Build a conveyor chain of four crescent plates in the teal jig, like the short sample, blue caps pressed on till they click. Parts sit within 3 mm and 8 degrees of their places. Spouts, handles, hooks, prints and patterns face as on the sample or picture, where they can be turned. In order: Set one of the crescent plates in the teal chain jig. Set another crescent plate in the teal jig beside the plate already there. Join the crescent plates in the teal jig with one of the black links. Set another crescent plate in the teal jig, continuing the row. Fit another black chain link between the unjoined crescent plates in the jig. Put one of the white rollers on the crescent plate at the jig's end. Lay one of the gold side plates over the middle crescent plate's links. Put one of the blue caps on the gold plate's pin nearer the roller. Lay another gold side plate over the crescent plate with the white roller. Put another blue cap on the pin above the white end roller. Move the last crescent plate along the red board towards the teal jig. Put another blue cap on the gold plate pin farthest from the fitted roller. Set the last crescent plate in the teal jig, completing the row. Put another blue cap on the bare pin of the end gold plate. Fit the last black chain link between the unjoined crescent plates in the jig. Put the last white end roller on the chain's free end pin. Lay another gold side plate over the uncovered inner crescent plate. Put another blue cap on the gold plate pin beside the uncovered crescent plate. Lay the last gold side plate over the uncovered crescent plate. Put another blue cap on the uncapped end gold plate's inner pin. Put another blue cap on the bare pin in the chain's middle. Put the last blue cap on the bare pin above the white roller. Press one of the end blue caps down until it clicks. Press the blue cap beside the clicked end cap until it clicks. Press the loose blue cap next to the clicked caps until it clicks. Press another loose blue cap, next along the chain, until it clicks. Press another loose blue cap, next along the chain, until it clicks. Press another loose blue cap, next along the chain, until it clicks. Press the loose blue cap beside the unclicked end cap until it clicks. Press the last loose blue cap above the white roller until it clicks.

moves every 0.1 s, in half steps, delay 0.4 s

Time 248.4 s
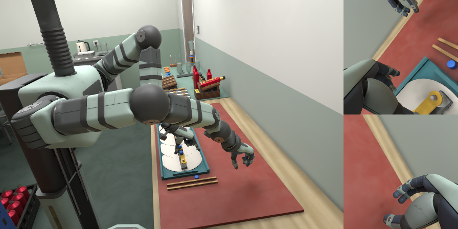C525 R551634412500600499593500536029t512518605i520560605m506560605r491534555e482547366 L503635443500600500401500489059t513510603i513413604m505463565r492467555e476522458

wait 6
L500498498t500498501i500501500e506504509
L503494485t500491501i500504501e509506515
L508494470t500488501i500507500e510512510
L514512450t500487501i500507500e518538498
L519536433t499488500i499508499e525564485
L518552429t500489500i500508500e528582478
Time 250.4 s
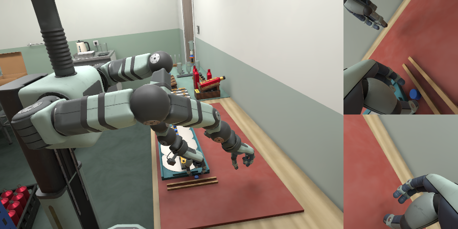C525 R551634412500600499593500536029t512518605i520560605m506560605r491534555e482547366 L509648423499600501401499489019t513482605i513438606m505463562r492467555e484544456

Lt500500501i500501500m500500501
L498500502t500499500i500502500r500501500
L498504502i500498500
L498512500
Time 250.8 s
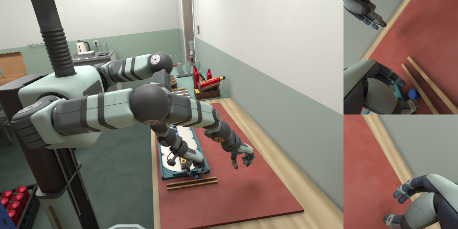C525 R551634412500600499593500536029t512518605i520560605m506560605r491534555e482547366 L509648423499600500401499489016t513481604i513441606m505464562r492466555e485545456

L498518500
L498516500
L498512500
hold
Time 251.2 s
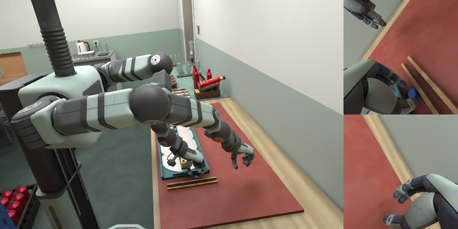C525 R551634412500600499593500536029t512518605i520560605m506560605r491534555e482547366 L509649423499600500401499489013t513479604i513443605m505464563r492466555e485546456

hold
hold
Lt500497500i500502500
L496498503t500496500i500506500
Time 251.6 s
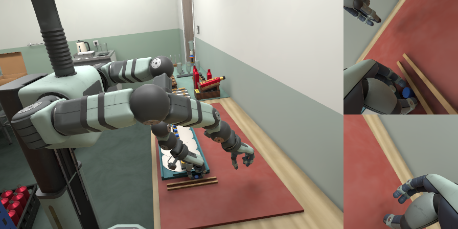C525 R551634412500600499593500536029t512518605i520560605m506560605r491534555e482547366 L509652423499600500401499489013t513479604i513442605m505464563r492467555e485549455

Li500504500
Lt500497500i500504500
Lt500497500i500504500
Lt500497500
Lt499500500i500501500
L498496500t500494498i501506498m500500499r500500499
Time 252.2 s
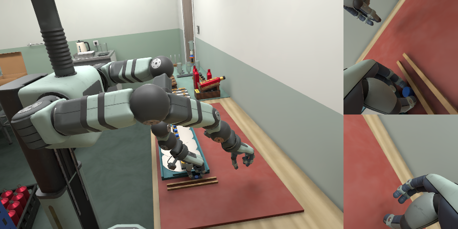C525 R551634412500600499593500536029t512518605i520560605m506560605r491534555e482547366 L509652423499600500401499489008t513476604i513446605m505464563r492467555e485549455

L498482500t501487496i502512495m500500497r500500497
L496466503t502484494i502515494
L492460510m500500497
L483462518t502484495m500500497r500500498
